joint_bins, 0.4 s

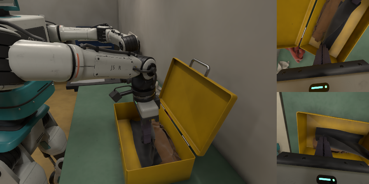R joints 104 31 -115 81 101 -70 34, 564 -187 116, 10 2 -99, -22 97 0, 2. L joints 90 15 -89 81 80 -84 -156, 543 23 136, 19 -5 -98, -67 -74 -10, 2. Torso joints 364. Base. Camera 521 -600 511, 2 89 -46, 100 -1 3

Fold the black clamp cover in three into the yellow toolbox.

126 125 129 123 128 128 126 1 127 127 128 124 128 129 124 0 128 128 128 128
